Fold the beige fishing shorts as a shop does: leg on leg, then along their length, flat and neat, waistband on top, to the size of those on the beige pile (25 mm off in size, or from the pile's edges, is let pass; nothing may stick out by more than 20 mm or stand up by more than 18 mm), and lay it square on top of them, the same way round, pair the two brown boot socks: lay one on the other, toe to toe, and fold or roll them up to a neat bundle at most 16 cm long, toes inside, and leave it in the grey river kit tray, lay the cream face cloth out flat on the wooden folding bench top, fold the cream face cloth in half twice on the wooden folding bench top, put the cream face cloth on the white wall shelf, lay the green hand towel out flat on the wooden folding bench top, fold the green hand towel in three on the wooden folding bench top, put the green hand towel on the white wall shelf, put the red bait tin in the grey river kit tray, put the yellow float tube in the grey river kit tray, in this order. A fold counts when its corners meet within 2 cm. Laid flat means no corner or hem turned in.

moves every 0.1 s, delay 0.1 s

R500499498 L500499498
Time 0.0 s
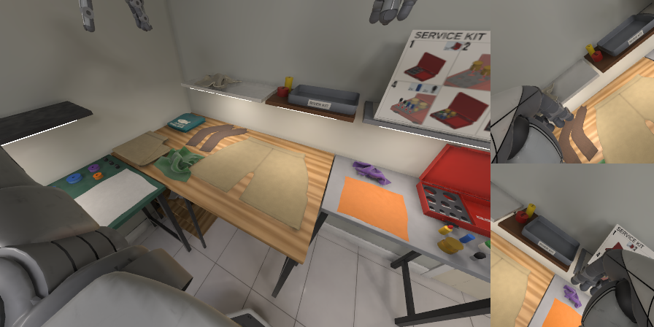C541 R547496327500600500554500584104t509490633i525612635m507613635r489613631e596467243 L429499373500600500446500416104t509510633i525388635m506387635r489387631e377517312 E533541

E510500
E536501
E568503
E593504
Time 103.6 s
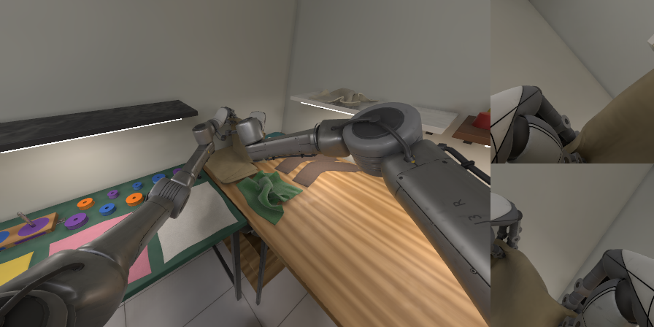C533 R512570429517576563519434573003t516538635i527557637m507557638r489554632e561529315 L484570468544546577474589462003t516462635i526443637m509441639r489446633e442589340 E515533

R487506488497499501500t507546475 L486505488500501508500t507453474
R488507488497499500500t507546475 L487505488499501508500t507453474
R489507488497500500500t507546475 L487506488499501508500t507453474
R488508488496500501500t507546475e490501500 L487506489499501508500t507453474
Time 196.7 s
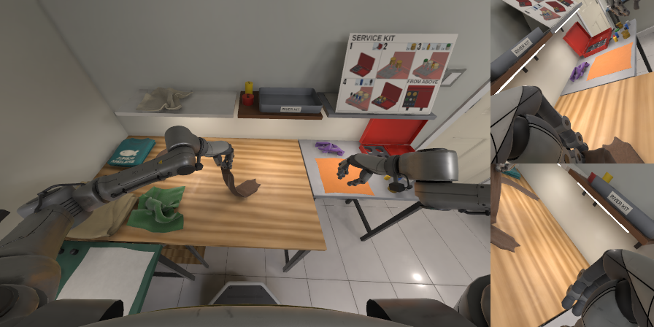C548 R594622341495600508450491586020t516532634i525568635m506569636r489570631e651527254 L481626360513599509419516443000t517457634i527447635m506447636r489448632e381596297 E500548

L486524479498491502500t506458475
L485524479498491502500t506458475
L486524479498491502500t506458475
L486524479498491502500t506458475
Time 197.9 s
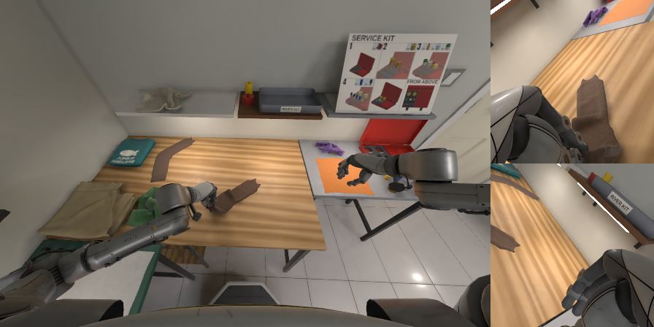C548 R594622341495600508450491586020t516532634i525568635m506569636r489570631e651527255 L463657334503600504448505415000t517456634i527446636m506447636r489448632e377618262 E500548

L486522480498493501500t506458476
L487521482498493502500t506458476
L489519483499493502500t506458476
L489517484499495501500t506459476e500503479
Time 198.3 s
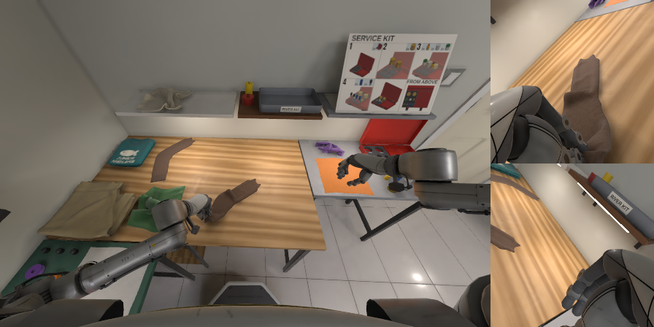C548 R594622341495600508450491586020t516532634i525568635m506569636r489570631e651527255 L458667327501600501457501410000t517456634i527446636m506447636r489448632e377621250 E500548

L490516486499496500500t506459476e499501483
L492515490499496501500t506459476e501502487
L496513493t506459476e503504491
L498512497500499500500t506459476e503503495
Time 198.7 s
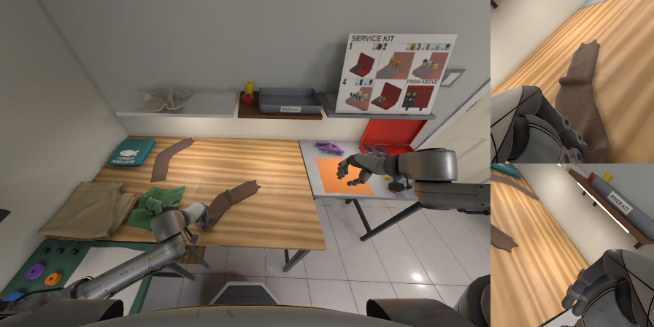C548 R594622341495600508450491586020t516532634i525568635m506569636r489570631e651527255 L454674322500600500462500407000t517456634i527446636m506447636r489448632e377623242 E500548

L499510499t506459476
L499506499t506459476
L499503499t506459476
Lt506459476
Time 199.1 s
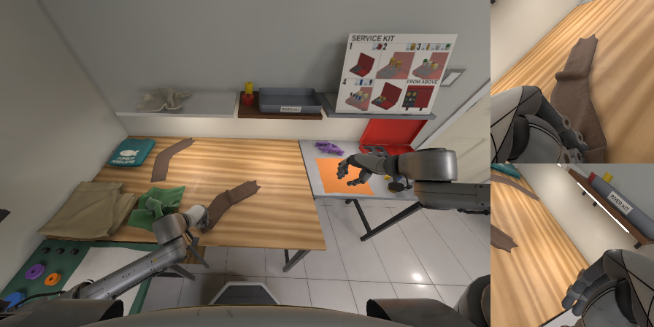C548 R594622341495600508450491586020t516532634i525568635m506569636r489570631e651527255 L454677321500600500463500407000t517456634i527446636m506447636r489448632e378624240 E500548

Lt506459476
Lt506459476
Lt506459476
Lt506459476
Lt506459476
L501499498500498500500t506459476
L503498496500496500500t506459476
L505497494500494500500t506459476
L507496494501492500500t506459476
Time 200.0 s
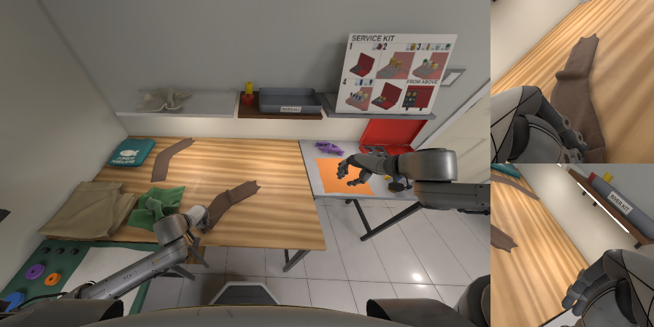C548 R594622341496600508450491586020t516532634i525568635m506569636r489570631e651527255 L455677321500600499465500406000t517456634i527446636m506447636r489448632e379625239 E500548

L508497493500491500500t506459476
L508498492500491500500t506459476
L509500493500491500500t506459476
L509502493500492501500t506459476
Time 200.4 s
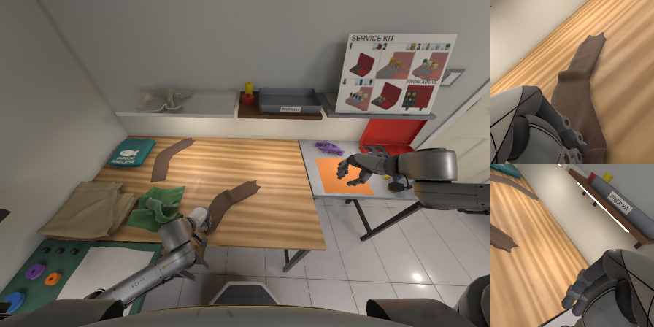C548 R594622341495600508450491586020t516532634i525568635m506569636r489570631e651527255 L458676318500600500477500403000t517456634i527446636m506447636r489448632e386630235 E500548

L508503494500493501500t506459476
L506502495500495500500t506459476
L502502497500497500500t506459476
Lt506459476
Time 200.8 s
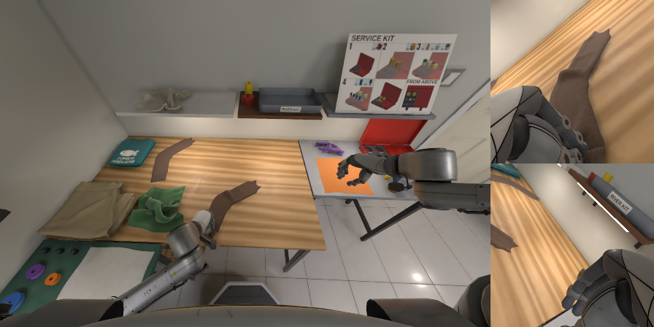C548 R594622341495600508450491586020t516532634i525568635m506569636r489570631e651527255 L461677316500600500487500401000t518456634i527446636m506447636r489448632e393634232 E500548

L499500499t506459476
Lt506459476
Lt506459476
L502499498500499500500t506459476
L505499497500498500500t506459476
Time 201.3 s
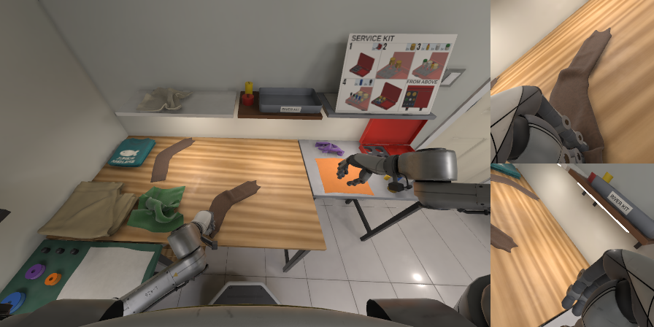C548 R594622341495600508450491586020t516532634i525568635m506569636r489570631e651527255 L462677316500600500488500401000t517456634i527446636m506447636r489448632e395635231 E500548

L507500497500498500500t506459476
L508500497500498500500t506459476
Lt506459476
L501500498t506459476
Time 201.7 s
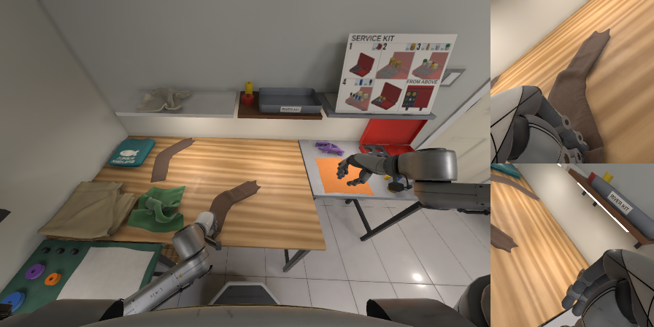C548 R594622341495600508450491586020t516532634i525568635m506569636r489570631e651527255 L465677315500600500491500400000t517456634i527446636m506447636r489448632e398637231 E500548

Lt506459476
Lt506459476
Lt506459476
Lt506460476i491526486
L499499498t503472486i494515493m500505495r500493501
L499500497t499499497i499494499m501488499r500486501
L499500496t497519500i500480499m501478500r500476500
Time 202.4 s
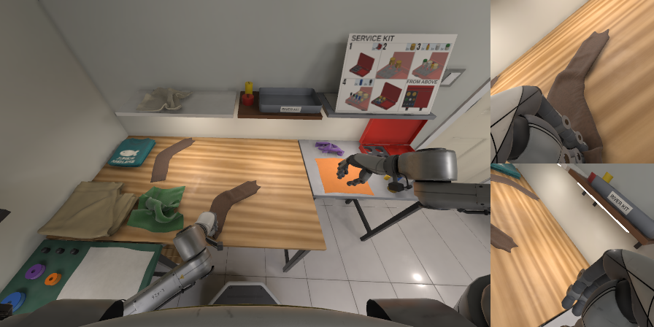C548 R594622341495600508450491586020t516532634i525568635m506569636r489570631e651527255 L465677315500600500491499400000t518455634i525444636m506447636r489447632e398637230 E500548

L499500496t496525501i504480499m500475500r500482500
L499499496t496523502i501481499m500483500r500491499
L499499497t498509501i500493500m500494500r500494499
L499500497t500501500i500499500
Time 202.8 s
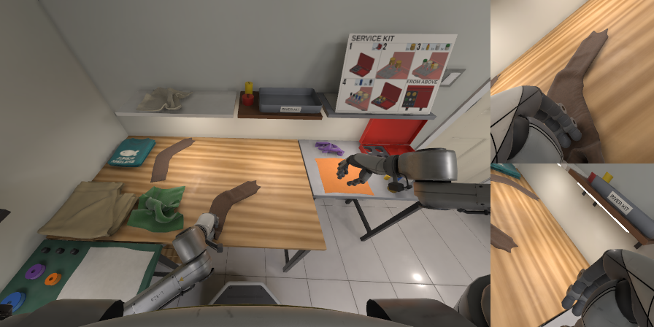C548 R594622341495600508450491586020t516532634i525568635m506569636r489570631e651527255 L465677313500600500491500400039t514476634i525422635m506421635r489425632e398637229 E500548

L499500496m500501500
L499500496i500501500
L499500496
L498500496
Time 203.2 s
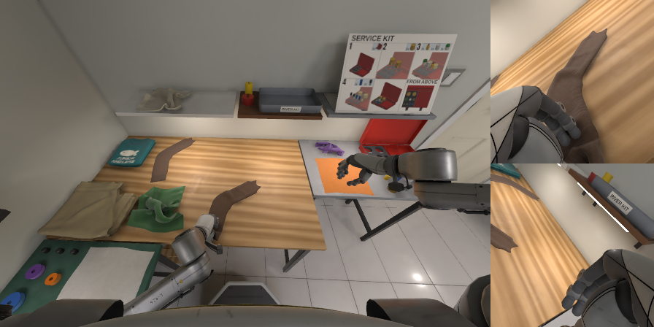C548 R594622341495600508450491586020t516532634i525568635m506569636r489570631e651527255 L465677312500600500491500400040t514478634i525421635m507421635r489421631e398637228 E500548

L498499496e497498499
L499499496e497499499
L499500496e499499499
L499500496e499500498
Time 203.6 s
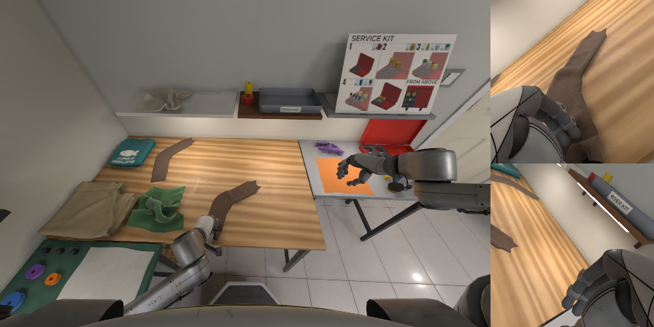C548 R594622341495600508450491586020t516532634i525568635m506569636r489570631e651527255 L465678311500600500491500400040t514478634i525421635m507421635r489421631e397636227 E500548

L499499496e499500498
Le500500499
hold
hold
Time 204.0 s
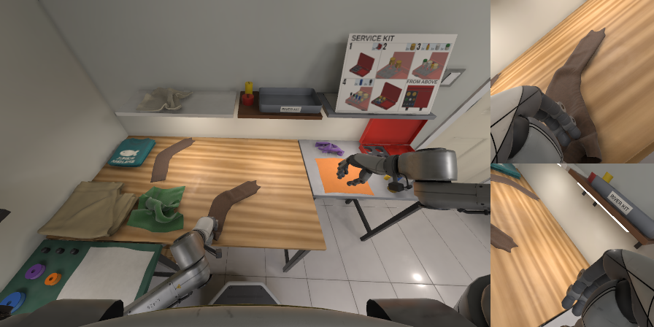C548 R594622341495600508450491586020t516532634i525568635m506569636r489570631e651527255 L465677310500600500491500400040t514478634i525421635m507421635r489421631e397636226 E500548

hold
L499494500
L499488500
L498481501
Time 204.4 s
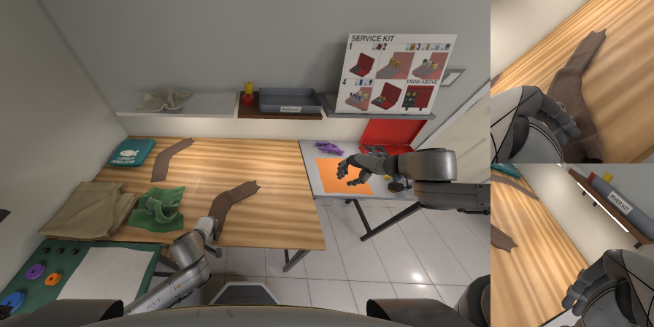C548 R594622341495600508450491586020t516532634i525568635m506569636r489570631e651527255 L465676310500600500491500400040t514478634i525421635m507421635r489421631e397636226 E500548

L496477503
L494475506
L492475509e494498517
L487476517e490496523
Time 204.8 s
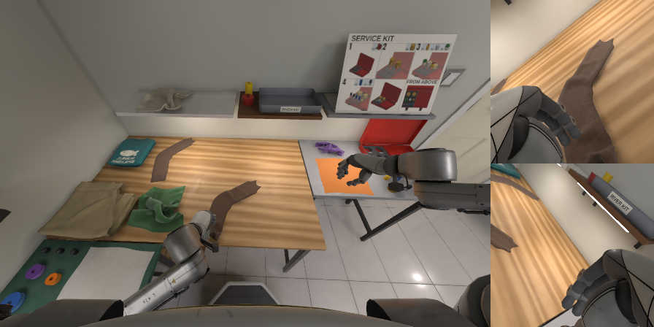C548 R594622341495600508450491586020t516532634i525568635m506569636r489570631e651527255 L463667312500600500491500400040t514478634i525421635m507421635r489421631e396636229 E500548

L480476526e487493527
L474477533e483490531
L470478538e480487532
L468481540e479484530
